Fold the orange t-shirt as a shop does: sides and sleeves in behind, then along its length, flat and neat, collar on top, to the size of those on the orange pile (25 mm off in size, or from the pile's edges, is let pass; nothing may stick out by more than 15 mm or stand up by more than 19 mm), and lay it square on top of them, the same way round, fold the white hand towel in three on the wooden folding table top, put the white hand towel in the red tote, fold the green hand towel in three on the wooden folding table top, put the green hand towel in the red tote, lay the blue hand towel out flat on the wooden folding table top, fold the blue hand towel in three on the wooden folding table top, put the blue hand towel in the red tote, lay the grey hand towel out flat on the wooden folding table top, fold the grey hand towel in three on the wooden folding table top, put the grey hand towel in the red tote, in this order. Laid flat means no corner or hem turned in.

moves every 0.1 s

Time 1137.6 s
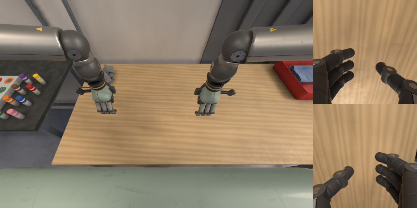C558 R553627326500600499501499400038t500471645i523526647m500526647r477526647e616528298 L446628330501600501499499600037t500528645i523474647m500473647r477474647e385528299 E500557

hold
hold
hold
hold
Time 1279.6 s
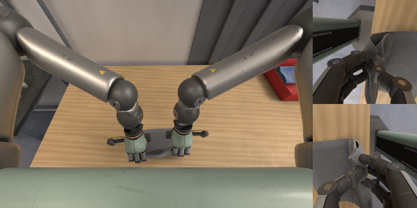C558 R524640280502597474507474404003t500490645i523500645m500510647r477498646e584536317 L482638275503595469493532595002t500510644i523503644m500490648r477498645e418538319 E500557

R500504497499498500500 L500504493496497500500
R500504499 L500505496
R501505501 L500505499
R501505503501500500500 L500505502502500500500t500491496
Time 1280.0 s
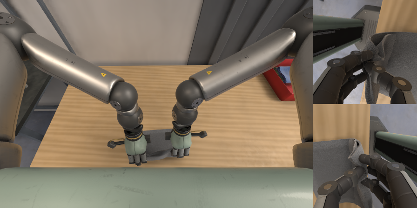C558 R524643280502596473509473404003t500490645i523500645m500510647r477498646e583537318 L482641274503594465490535593002t500509644i523503644m500490648r477498645e417541319 E500557

R500504505502500500500 L499504505504500500500
R500503506503500500500 L499503507504500500500
R500502507 L499503509503500500500
R499501507502500500500 L499503509502500501500
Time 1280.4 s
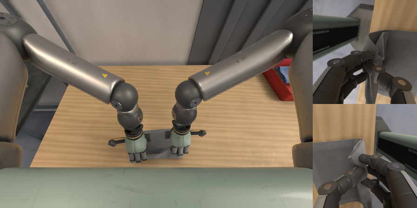C558 R524644283502597476509476403003t500490645i523499645m500510647r477498646e583538318 L482643277503595470490530595002t500509644i523503644m500490648r477498645e417541319 E500557

R499501508502500500500 L499502509502500501500
R500502508502500500500 L499502509502500500500
R500502507502500500500 L498503509503500500500e500497499
R499501507 L498503508503500500500e499495500
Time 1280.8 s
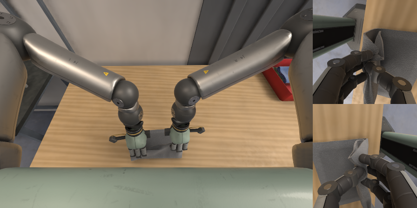C558 R523645286502598478509478403003t500490645i523499645m500510647r477498646e583538318 L482644281503596472490528596002t500509644i523503644m500490648r477498645e417540319 E500557

R499501507502500500500 L499502508502500500500e500499499
R500501505 L500501506502500500500e498499500
R500501504 L499501505
hold
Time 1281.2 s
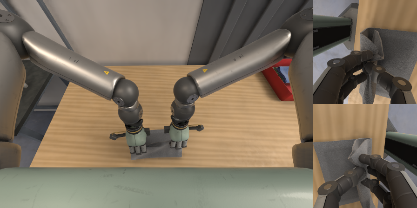C558 R523646290502598480510480403003t500490645i523499645m500510647r477498646e583538318 L481645284503597475490525596002t500509644i523503644m500490648r477498645e417539319 E500557

R500500500 L500500500
hold
hold
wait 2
R499501502 L499501502
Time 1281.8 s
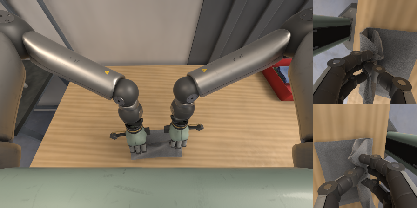C558 R523646290502598480510480403003t500490645i523499645m500510647r477498646e583538318 L481645285503597476490525596002t500509644i523503644m500490648r477498645e417539319 E500557

R498503504 L497504505
R497504506499501500500 L496506508
R497505507 L496506510501501501500
R497505508499501500500 L496506511
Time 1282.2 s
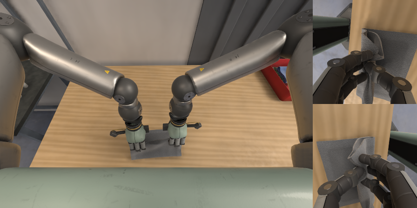C558 R522648293502598479509479403003t500490645i523499645m500510647r477498646e582539318 L480647289502597476491524597002t500509644i523503644m500490648r477498645e416540319 E500557

R497506509498501501500 L496507510
R497507509 L497508511500501500500
R497508509499501500500e496501502 L497508511
R497508510e494502502 L498509511
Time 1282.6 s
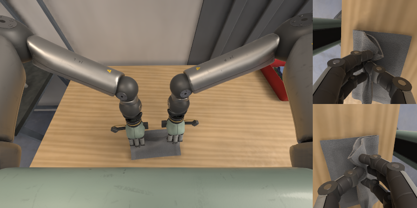C558 R520651297501597476507476403003t500490645i523499645m500510647r477498646e581541319 L478651294502597476492524597002t500509644i523503644m500490648r477498645e415542319 E500557

R498509511499500500500 L498510510499500500500
R499510510 L499510509
R500510510499500500500 L499509510
R500510510499500500500 L499510510499500500500
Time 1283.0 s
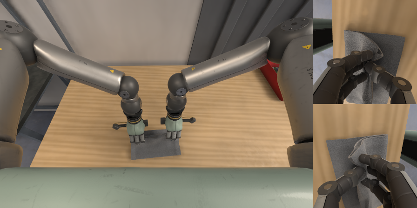C558 R520656302501597475507475404003t500490645i523499645m500510647r477498646e580544319 L478656299502597475492525596002t500509644i523503644m500490648r477498645e415545319 E500557

R499510509499500500500 L499511509
R499511509498500500500 L499511509498500500500
R499511509498500499500 L499511509498500500500
R500511509498500499500 L499511509498500499500
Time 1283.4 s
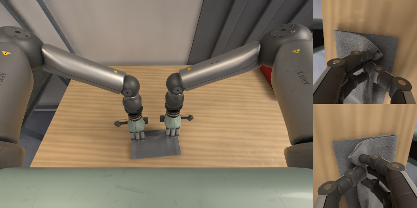C558 R519661307502596472507472404003t500490645i523499645m500510647r477498646e577547320 L478661303502596472492528596002t500509644i523503644m500490648r477498645e416548319 E500557

R500511508497500500500 L499511508497500499500
R499511507497500500500 L499511508497500500500
R499510507498500500500 L500511507497500500500
R500509506498500500500 L500509506
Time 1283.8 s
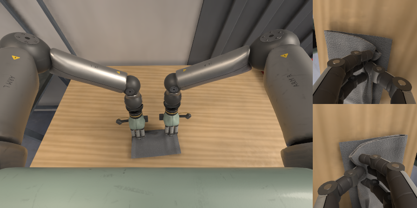C558 R519666310502595468507468406003t500490645i523499645m500510647r477498646e574551320 L477666307502594467493533594002t500509644i523503644m500490648r477498645e418552319 E500557

R500508505 L499507505499500500500
hold
L500501500
hold
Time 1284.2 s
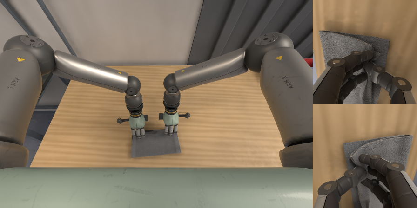C558 R519668312502594467508466406003t500490645i523499645m500510647r477498646e573553321 L477668308502594466493534594002t500509644i523503644m500490648r477498645e419553320 E500557

hold
R501499501r500497498 L500498500501500500500r500502499
R501497502t500501498i500508501m500500498r500507500 L500497501502500500500t500500498i500491502m500502498r500494501
R500496502502501499500t500485501i500521503m500515500r500523502 L500495502503500500500t500516500i500475503m500487499r500478502
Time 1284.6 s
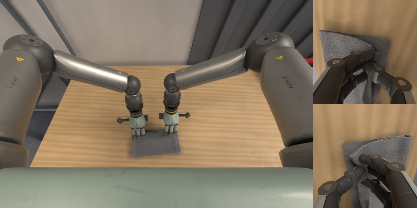C558 R519667312502594467507467406004t500490645i523501645m500511647r477499646e573552321 L477667309502594467493533594003t500510644i523502645m500489648r477497645e419553320 E500557

R500495502503501500500t500474500i500534502m500524499r500533501 L500495502503500500500t500527501i500464502m500481499r500473502
R500494502504500500500t500475501i500527501m500522500r500526501 L500494502503500500500t500526501m500482499
R500494503504500500500i500518499r500518499 L500494503504500500500t500517500i500482499m500484499r500483499e500492502
R499494504504500500500r500510499 L500494504504500500500r500490499
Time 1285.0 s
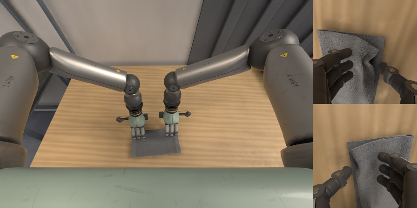C558 R519665314502596472507472404050t500466645i523532647m500534647r477530647e574550321 L477665311502596472493528596046t500534645i523468647m500470647r477471647e418550319 E500557

R500494504504500501500 L500494504504500501500i500496500m500494500
R500492505506500501500 L500492505506500501500
R499490505507500501500 L500490505507500500500
R499487505507500500500e502487500 L500487504507500500500
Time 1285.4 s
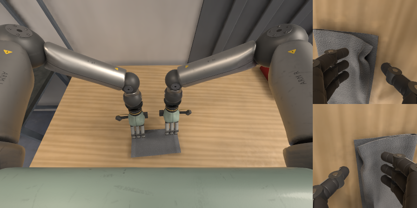C558 R519662316501598478507478403055t500463645i523536646m500535647r477535646e576547320 L477662313502598479493521597055t500537645i523465647m500465647r477465646e417546319 E500557

R500485503507500500500e501485499 L499485503507500501500
R500483502507500500500 L499483503507500501500
R500480501507500501500 L500480501507500501500
R500478499507500501500 L501478499507500501500
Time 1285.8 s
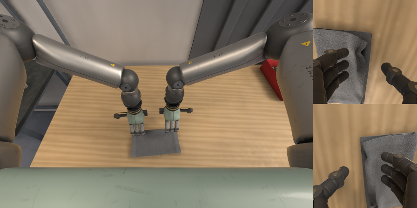C558 R519656318501599489507489401055t500463645i523536646m500535647r477536646e578541319 L477656315501599489492511599055t500538645i523464647m500465647r477465646e416541318 E500557

R501477497507500500500 L500477497507500501500
R500479494505500500500 L500479494506500500500
R500482494504500500500 L500482493504500500500
R500490496503500500500 L500490496502500500500
